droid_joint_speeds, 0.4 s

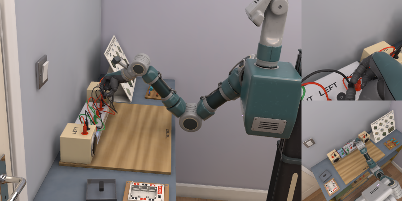R joints 37 12 -6 104 -3 -94 60, 655 -210 144, 39 27 -88, 66 -75 6, 2, tips 17 34 106, 18 57 108, 7 44 63, -10 43 57, -22 42 51. Torso joints 652. Base. Camera 296 1306 776, 10 -92 -38, -99 -13 6

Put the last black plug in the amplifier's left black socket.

[-0.19, -0.01, 0.03, -0.13, 0.09, 0.53, 0.38, 1.00, 0.002, 0.008, -0.004, 0.001, -0.008, -0.004, 0.000, 0.002, -0.002, 0.000, 0.000, -0.003, 0.000, 0.000, 0.000, 0.001, 0.000, 0.000, 0.000]
